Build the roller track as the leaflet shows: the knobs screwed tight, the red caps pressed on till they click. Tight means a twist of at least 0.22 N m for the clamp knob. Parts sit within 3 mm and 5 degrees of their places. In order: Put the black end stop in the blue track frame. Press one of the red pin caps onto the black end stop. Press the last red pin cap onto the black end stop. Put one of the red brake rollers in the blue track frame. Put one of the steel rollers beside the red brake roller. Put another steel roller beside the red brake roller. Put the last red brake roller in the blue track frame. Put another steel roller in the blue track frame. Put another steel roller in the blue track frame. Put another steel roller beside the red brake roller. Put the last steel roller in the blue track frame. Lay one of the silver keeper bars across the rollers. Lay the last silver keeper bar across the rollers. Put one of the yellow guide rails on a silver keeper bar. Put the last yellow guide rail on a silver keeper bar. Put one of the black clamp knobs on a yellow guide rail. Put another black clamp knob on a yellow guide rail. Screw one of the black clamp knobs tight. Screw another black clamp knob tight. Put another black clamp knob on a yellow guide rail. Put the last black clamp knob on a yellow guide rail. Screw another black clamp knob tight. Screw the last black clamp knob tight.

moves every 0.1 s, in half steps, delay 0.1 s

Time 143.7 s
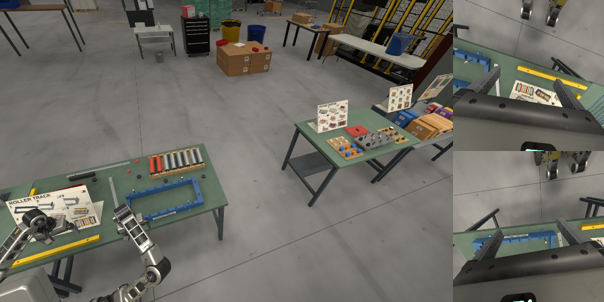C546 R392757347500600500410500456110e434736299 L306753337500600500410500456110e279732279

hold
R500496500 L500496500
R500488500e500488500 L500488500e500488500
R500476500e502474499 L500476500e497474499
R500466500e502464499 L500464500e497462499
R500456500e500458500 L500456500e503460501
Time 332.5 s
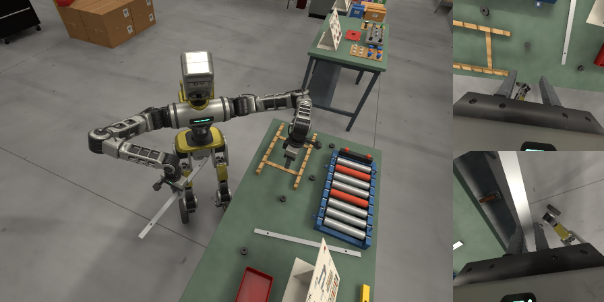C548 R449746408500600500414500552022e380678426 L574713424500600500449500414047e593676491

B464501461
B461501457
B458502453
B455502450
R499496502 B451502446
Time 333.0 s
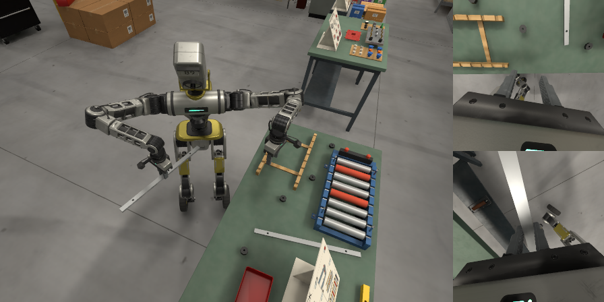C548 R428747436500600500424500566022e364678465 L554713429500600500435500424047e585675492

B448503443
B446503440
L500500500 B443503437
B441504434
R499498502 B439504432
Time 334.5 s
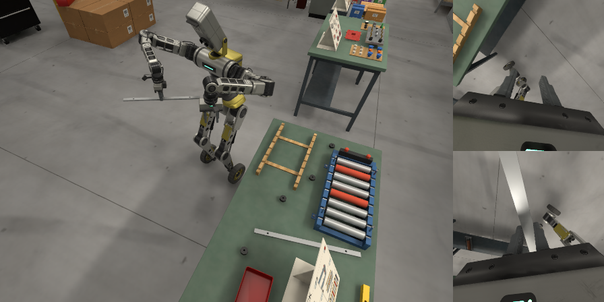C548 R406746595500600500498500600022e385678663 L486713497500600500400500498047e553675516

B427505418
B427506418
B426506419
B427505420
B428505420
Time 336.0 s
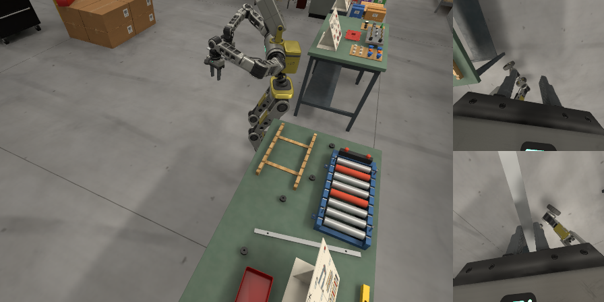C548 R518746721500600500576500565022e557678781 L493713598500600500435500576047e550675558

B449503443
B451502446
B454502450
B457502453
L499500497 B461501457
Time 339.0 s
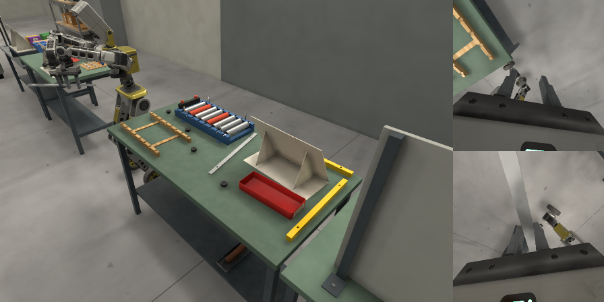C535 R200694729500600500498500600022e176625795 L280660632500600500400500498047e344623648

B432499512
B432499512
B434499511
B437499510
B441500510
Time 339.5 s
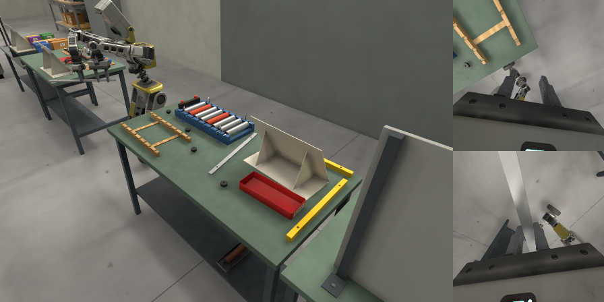C535 R230694755500600500493500600022e205625821 L314660661500600500400500493047e381623683

B446500509
B451500508
B457500507
B464500506
B472499505
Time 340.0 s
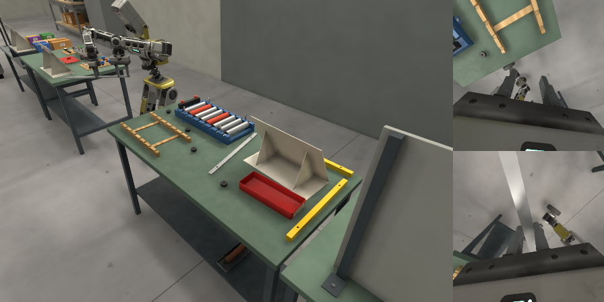C535 R248694770500600500491500600022e220625835 L334660679500600500400500491047e398623701

B480499504
B488500502
hold
hold
hold
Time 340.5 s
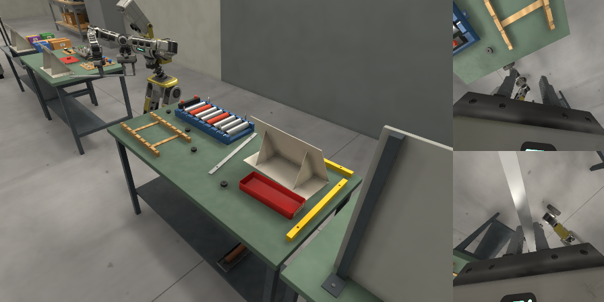C535 R253694775500600500490500599022e226625841 L340660685500600500401500490047e406623709

hold
hold
hold
hold
hold
B498500497
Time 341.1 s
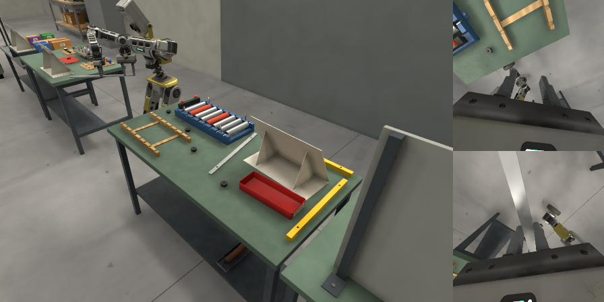C535 R253694775500600500490500599022e226625841 L340660685500600500401500490047e406623709

B494500492
B489500486
B485500481
B481500476
B478501472
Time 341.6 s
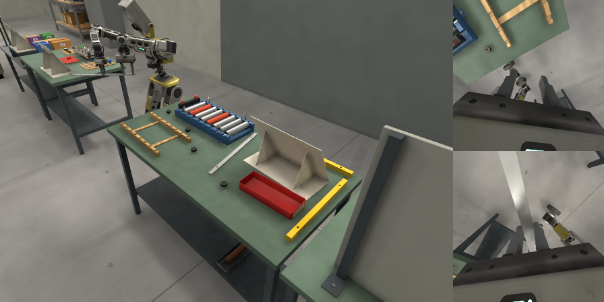C535 R255694786500600500496500600022e231625853 L337660690500600500400500496047e403623711

R500498502 B474501467
L500500500 B470501462
B466501457
L500498502 B463502452
B459502448
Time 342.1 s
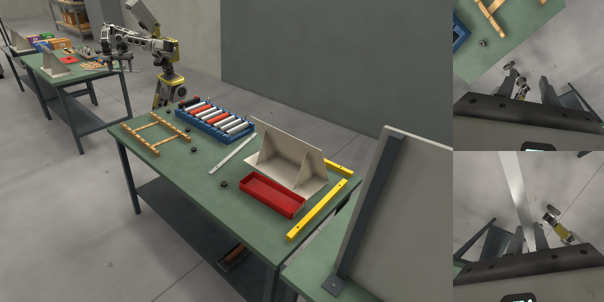C535 R262694813500600500511500599022e250626883 L329660706500600500401500511047e398623716

L500500500 B456502444
L500500502 B453503440
R500498502 B451503437
B448503434
B446503430
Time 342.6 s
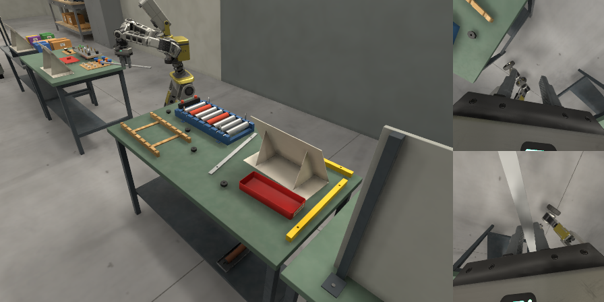C535 R283694851500600500534500594022e287626922 L322660732500600500406500534047e391623725

B444504427
B441504425
B439505423
B438505421
L500500500 B437505419
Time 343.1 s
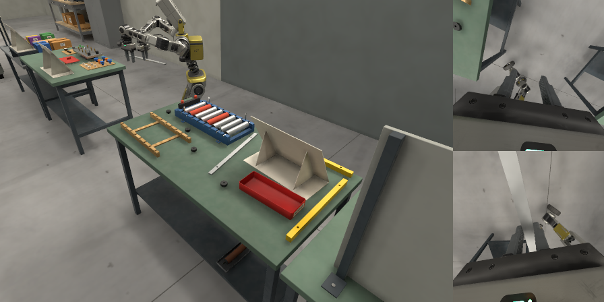C535 R319694891500600500560500580022e344626957 L322660765500600500420500560047e386623738

B436505418
B436505417
B435505416
B435505416
B435505416
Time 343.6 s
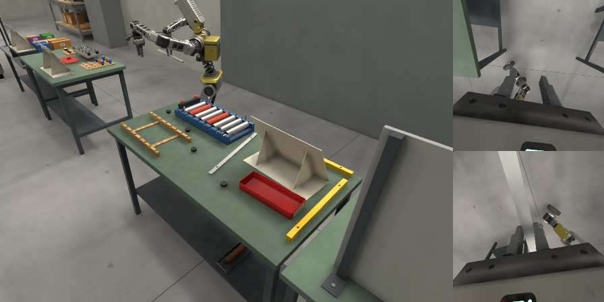C535 R371694919500600500583500556022e416626974 L333660799500600500444500583047e385623753

B435505416
B435505417
B436505418
B437504420
B439504421
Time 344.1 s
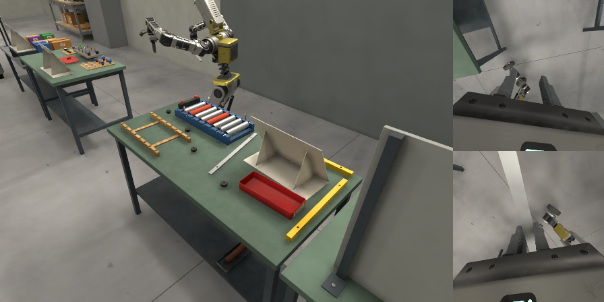C535 R428694930500600500596500527022e488626968 L354660828500600500473500596047e390623768

B441504423
B442504426
B444504429
B446504431
L498500498 B449503434
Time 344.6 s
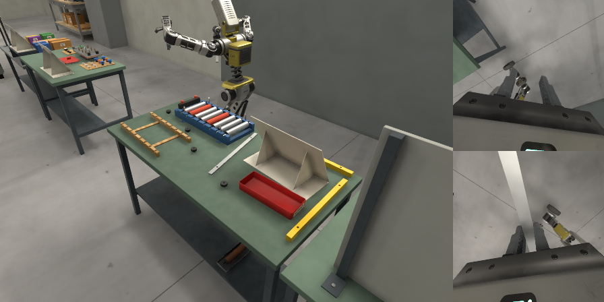C535 R475694925500600500600500502022e538626949 L378660845500600500498500600047e395623777

B451503437
B454502441
B457502445
B461502450
R498498500 B464502454
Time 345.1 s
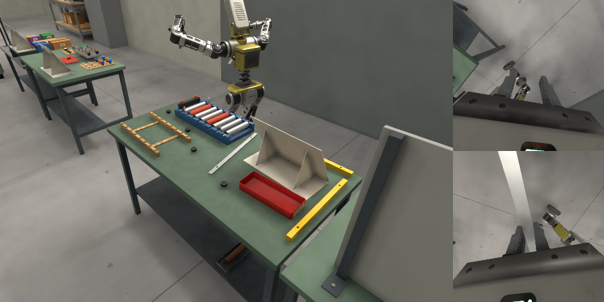C535 R518694908500600500597500477022e589626912 L403660856500600500523500597047e405623786

B467501458
B471501462
L500500498 B475501467
B479500473
R498498500 B483500478
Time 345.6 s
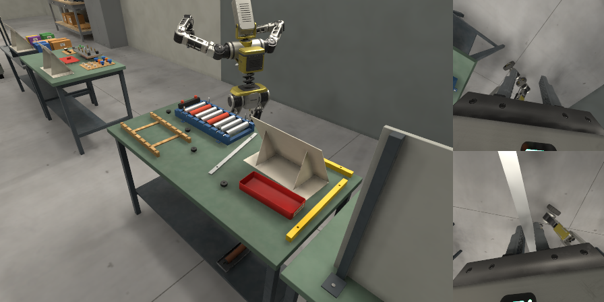C535 R539694895500600500593500464022e610626889 L418660859500600500536500593047e410623789

B487500483
R498498500 L498500500 B490500488
B494500493
hold
hold
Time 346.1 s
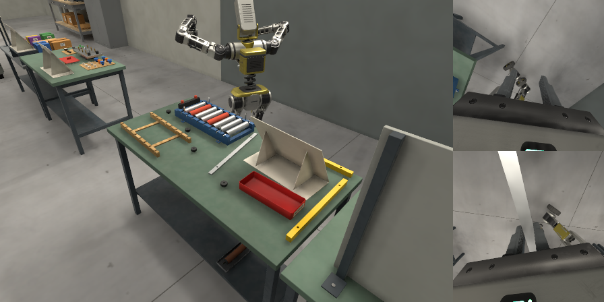C535 R545694890500600500592500460022e615625882 L423660859500600500540500592047e412623790

hold
B497500500
B492500502
B486500505
B479500508
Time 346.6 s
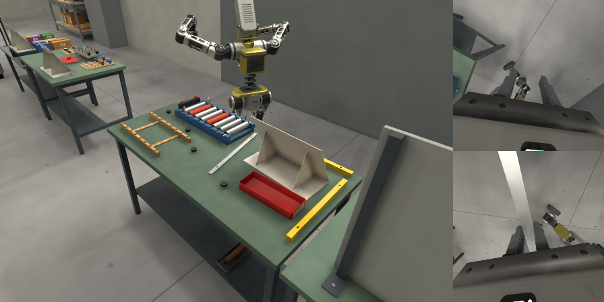C535 R545694888500600500592500461022e615625879 L423660855500600500539500592047e413623786

B473500509
B467500511
B462499513
B457499516
B452499517
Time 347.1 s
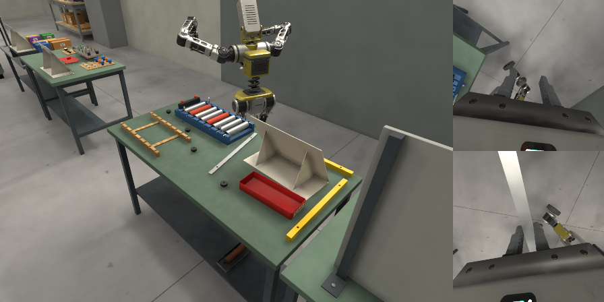C535 R547694873500600500593500464022e617625869 L427660835500600500536500593047e418623769

B448499519
B444499520
B440499521
B437499523
B434499524
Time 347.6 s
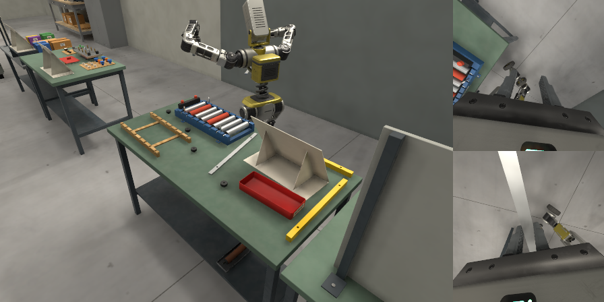C535 R553694841500600500596500473022e624625842 L436660793500600500527500596047e435623723

L500500498 B432498524
B430498525
R500498500 B429498525
B429499525
B429499526
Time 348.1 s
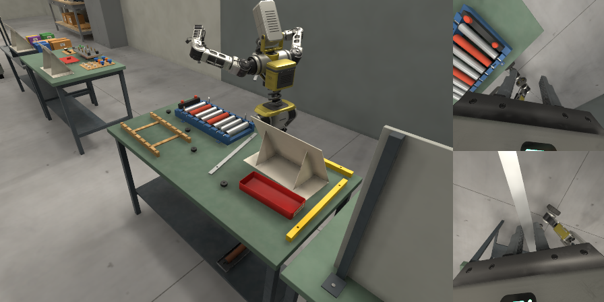C535 R563694806500600500598500482022e633625814 L451660747500600500518500598047e457623677

B429498526
B431498525
B433498524
B435499523
B437499522
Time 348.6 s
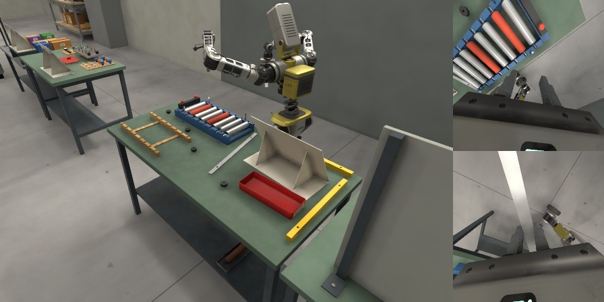C535 R575694773500600500600500492022e645625788 L471660704500600500508500600047e482623635

B440499521
B444499520
B449499519
L500500502 B453499517
B458499515
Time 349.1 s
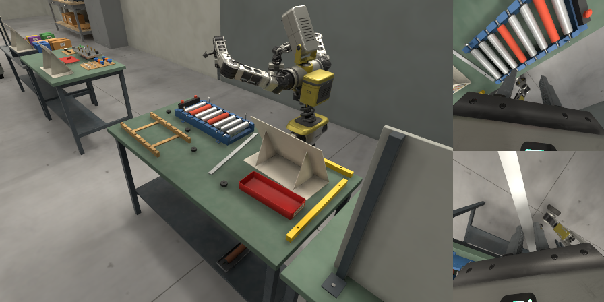C535 R588694748500600500600500499022e656625768 L489660671500600500501500600047e506623603

B463500513
B469500511
B475500509
B481500507
B487500505
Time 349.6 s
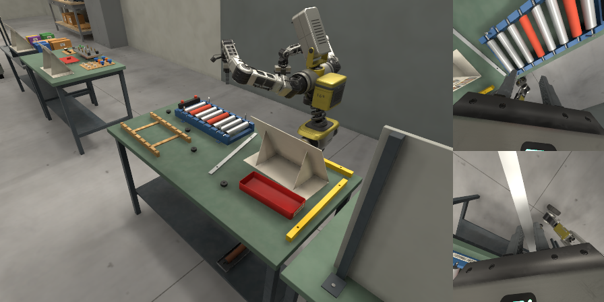C535 R595694735500600500600500503022e662625758 L499660655500600500497500600047e517623589

B493500502
hold
hold
hold
hold
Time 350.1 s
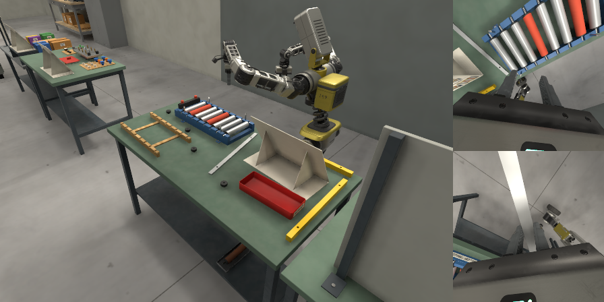C535 R596694734500600500600500503022e664625756 L500660652500600500496500600047e520623585

hold
B500500502
B500500506
B500500513
B500500520
L500500498 B500500527
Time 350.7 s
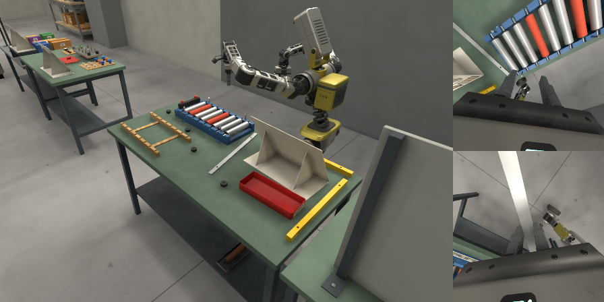C535 R594694733500600500600500505022e661625757 L500660650500600500494500600047e521623583

B500500533
L500500498 B501500539
R498498498 B501500545
B500500551
L500500498 B500500556
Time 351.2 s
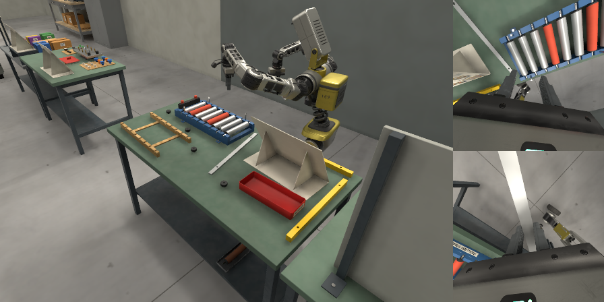C535 R581694727500600500598500519022e644625759 L499660631500600500481500598047e530623568

B501500561
B501500565
B500500569
B500500572
B501500576
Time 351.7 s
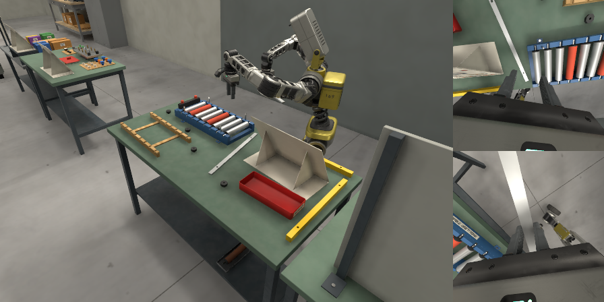C535 R559694709500600500589500545022e607625757 L506660595500600500455500589047e555623540

L500500498 B501500578
B501500580
B501500581
B501500582
B500500582
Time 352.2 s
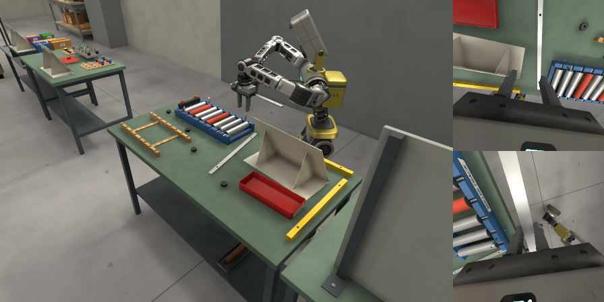C535 R542694685500600500574500567022e578625746 L522660561500600500432500574047e581623523

B500500582
B501500581
B501500579
B501500577
B501500575
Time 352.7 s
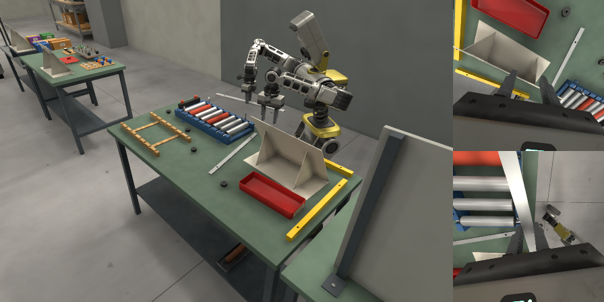C535 R530694651500600500546500589022e541625718 L554660528500600500411500546047e626623512

B501500572
B500500568
R500498500 B500500563
L500500502 B500500559
B501500554
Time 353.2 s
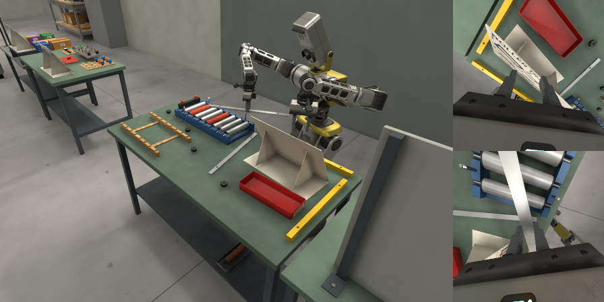C535 R530694623500600500521500598022e524625692 L586660510500600500402500521047e658623514

B501500549
B501500543
R500498502 L500498500 B500500537
B500500531
B500500524
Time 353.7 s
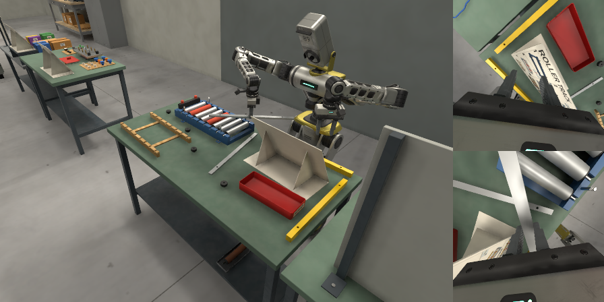C535 R534694606500600500504500600022e516625673 L607660504500600500400500504047e677623519

L498500500 B500500517
R500498502 B500500511
L498500502
hold
hold
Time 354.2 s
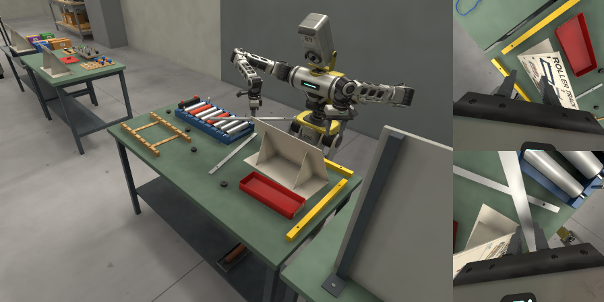C535 R535694601500600500500500600022e515625669 L613660503500600500400500500047e681623521

hold
hold
R478500510500506500500
R454502521500514500500
R432506529500520500500
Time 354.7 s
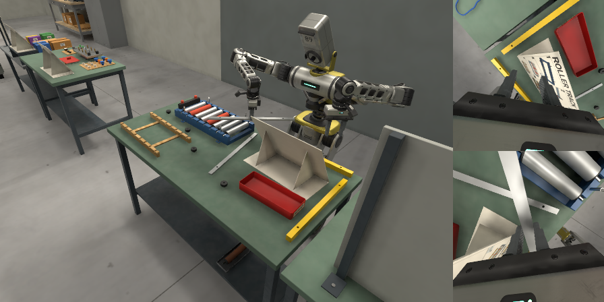C535 R530694604500600500505500600022e514627673 L613660503500600500400500500047e681623521

R418508535500524500500
R409508539500526500500
R405508541500526502500
R403506541500526502500e504512530
R403506541502528500500e504508524
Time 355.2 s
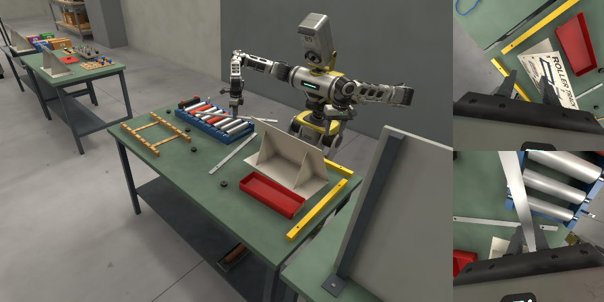C535 R505697614500600500529500596022e515632685 L613660503500600500400500500047e681623521

R403506541500528502500e502510516
R405508541500526502500e500510508
R405508541500526502500
R405508539500528502500
R403508539500528502500
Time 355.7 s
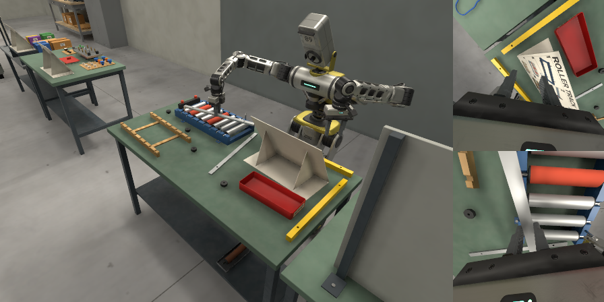C535 R478699626500600500553500585022e515635687 L613660503500600500400500500047e681623521

R405506539500526500500
R409506537500526500500
R418506535502524502500
R438508531502518502500
R460510525500510502500
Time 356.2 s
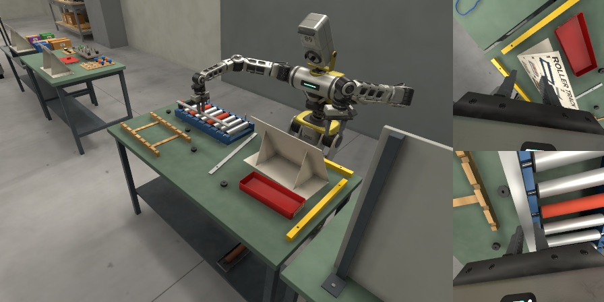C535 R456702636501600500570499571022e513638681 L613660503500600500400500500047e681623521

R482510518500504502500
R496510510
R502506504
R502504500
hold
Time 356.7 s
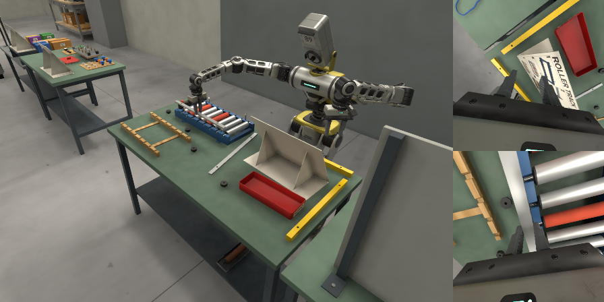C535 R453705640500600500573500569022e512641679 L613660503500600500400500500047e681623521

hold
hold
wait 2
R506498504
R512500508498498500500
R514502512
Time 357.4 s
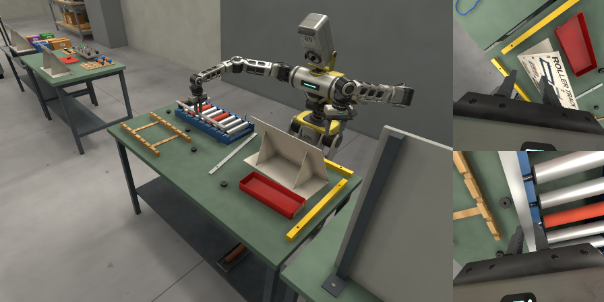C535 R454705640500600500572500569022e513640681 L613660503500600500400500500047e681623521

R516502514500498500500
R514504510500498498500
R510504506500498498500
R506506504
R502508502
